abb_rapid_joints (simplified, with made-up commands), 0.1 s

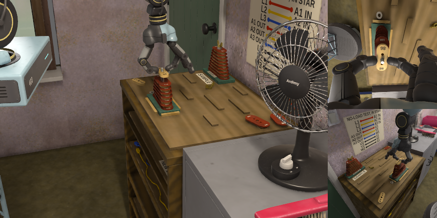R joints -57 37 -23 117 28 27 1, 527 361 145, 6 2 -100, 97 23 7, 23, tips 0 -25 157, 30 100 174, 0 22 160, -30 100 174. Torso joints 646. Camera 443 -1026 642, 6 90 -42, 100 -7 -1
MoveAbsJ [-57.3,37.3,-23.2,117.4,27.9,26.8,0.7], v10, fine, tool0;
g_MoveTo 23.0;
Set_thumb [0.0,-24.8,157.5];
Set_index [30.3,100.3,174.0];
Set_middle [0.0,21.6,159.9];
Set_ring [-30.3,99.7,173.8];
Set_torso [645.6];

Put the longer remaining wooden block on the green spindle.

MoveAbsJ [-57.1,37.5,-23.0,117.4,28.0,26.6,0.5], v10, fine, tool0;
g_MoveTo 8.4;
Set_thumb [0.0,-22.8,156.7];
Set_index [30.3,100.9,173.4];
Set_middle [0.0,17.0,158.1];
Set_ring [-30.3,99.7,173.7];
